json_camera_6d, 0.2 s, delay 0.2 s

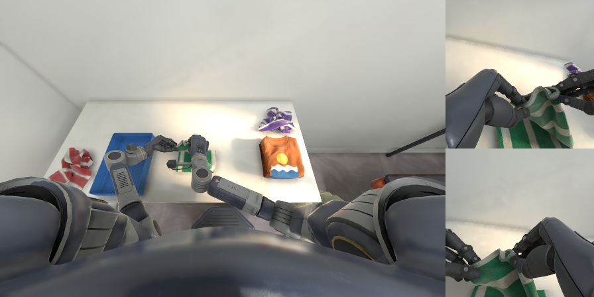R -148 -26 681, -44 -9 89, 25 -97 3, 1, tips 14 36 125, 22 52 126, 1 52 126, -12 47 122, -28 49 109. L -224 -4 707, 85 25 46, 0 88 -47, 0, tips 17 -37 125, 21 -51 126, 9 -52 127, -13 -47 122, -27 -49 110. Base. Head 0 62. Camera 746, 0 -47 -88
{"right": {"position": [-0.148, -0.026, 0.681], "rotation": [-0.859, -0.240, -0.452, 0.253, -0.967, 0.032], "gripper": 0.001, "thumb": [0.014, 0.036, 0.125], "index": [0.022, 0.052, 0.126], "middle": [0.001, 0.052, 0.126], "ring": [-0.012, 0.047, 0.122], "little": [-0.028, 0.049, 0.109]}, "left": {"position": [-0.224, -0.004, 0.707], "rotation": [0.527, -0.400, -0.750, -0.003, 0.882, -0.471], "gripper": 0.000, "thumb": [0.017, -0.037, 0.125], "index": [0.021, -0.051, 0.126], "middle": [0.009, -0.052, 0.127], "ring": [-0.013, -0.047, 0.122], "little": [-0.027, -0.049, 0.110]}, "base": [0.000, 0.000, 0.000], "head": [-0.001, 1.081]}

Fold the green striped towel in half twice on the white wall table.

{"right": {"position": [-0.144, -0.068, 0.708], "rotation": [-0.888, -0.212, -0.409, 0.221, -0.975, 0.027], "gripper": 0.000, "thumb": [0.020, 0.076, 0.104], "index": [0.018, 0.028, 0.114], "middle": [0.005, 0.040, 0.119], "ring": [-0.012, 0.047, 0.122], "little": [-0.028, 0.049, 0.109]}, "left": {"position": [-0.229, -0.050, 0.715], "rotation": [0.553, -0.391, -0.736, 0.002, 0.884, -0.468], "gripper": 0.001, "thumb": [0.021, -0.078, 0.103], "index": [0.018, -0.027, 0.114], "middle": [0.005, -0.038, 0.119], "ring": [-0.013, -0.047, 0.122], "little": [-0.027, -0.049, 0.110]}, "base": [0.000, 0.000, 0.000], "head": [-0.001, 1.081]}
